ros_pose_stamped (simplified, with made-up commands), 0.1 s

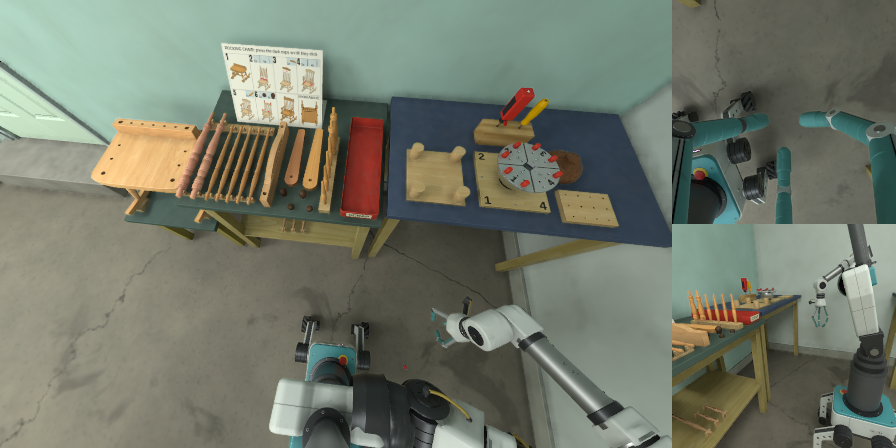R 297 -383 702, -1 0 -100, -71 -71 1, 36, tips 0 -24 200, 22 12 200, -21 12 200. Base. Camera 306 -3 1613, 36 4 -93, 11 -99 -1
pose: {position: {x: 0.2966, y: -0.3825, z: 0.7022}, orientation: {x: 0.924, y: -0.383, z: -0.005, w: 0.005}}
gripper: {position: 0.0361}
thumb: {thumb_x: 0.0000, thumb_y: -0.0243, thumb_z: 0.1997}
index: {index_x: 0.0217, index_y: 0.0120, index_z: 0.2000}
middle: {middle_x: -0.0209, middle_y: 0.0121, middle_z: 0.1998}
base: {forward: 0.0000, left: 0.0000, turn_left: 0.000}

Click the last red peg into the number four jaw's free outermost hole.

pose: {position: {x: 0.2970, y: -0.3819, z: 0.6759}, orientation: {x: 0.924, y: -0.383, z: -0.006, w: 0.004}}
index: {index_x: 0.0221, index_y: 0.0121, index_z: 0.2001}
middle: {middle_x: -0.0216, middle_y: 0.0123, middle_z: 0.1998}
base: {forward: 0.0001, left: -0.0002, turn_left: 0.000}
